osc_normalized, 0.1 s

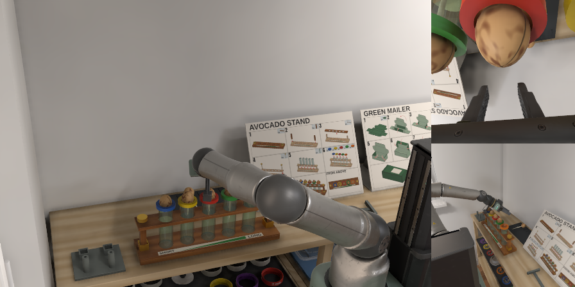R 311 -424 204, -32 -75 -58, 94 -31 -11, 43. Base. Camera 764 865 985, -30 -84 -45, -95 33 3

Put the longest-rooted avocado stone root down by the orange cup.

[0.008, -0.101, -0.036, 0.107, -0.025, 0.030, 0.22, 0.000, 0.000, 0.000]
